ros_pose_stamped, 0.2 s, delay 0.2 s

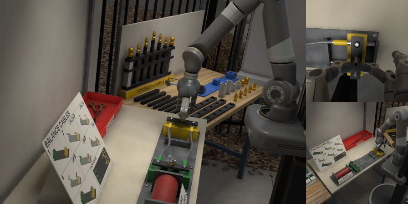R 410 -135 943, 2 0 -100, -10 -99 0, 10, tips 0 -20 158, 30 98 175, 0 13 161, -30 95 176. Camera 548 1756 1751, 0 -93 -38, -99 -5 13
pose: {position: {x: 0.4102, y: -0.1351, z: 0.9431}, orientation: {x: -0.999, y: 0.052, z: -0.009, w: 0.001}}
gripper: {position: 0.0099}
thumb: {thumb_x: 0.0000, thumb_y: -0.0202, thumb_z: 0.1585}
index: {index_x: 0.0303, index_y: 0.0985, index_z: 0.1754}
middle: {middle_x: 0.0000, middle_y: 0.0130, middle_z: 0.1605}
ring: {ring_x: -0.0303, ring_y: 0.0948, ring_z: 0.1760}

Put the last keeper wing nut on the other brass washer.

pose: {position: {x: 0.4104, y: -0.1352, z: 0.9423}, orientation: {x: -0.999, y: 0.052, z: -0.010, w: 0.001}}
gripper: {position: 0.0162}
thumb: {thumb_x: 0.0000, thumb_y: -0.0243, thumb_z: 0.1586}
index: {index_x: 0.0303, index_y: 0.0982, index_z: 0.1755}
middle: {middle_x: 0.0000, middle_y: 0.0170, middle_z: 0.1607}
ring: {ring_x: -0.0303, ring_y: 0.0944, ring_z: 0.1762}
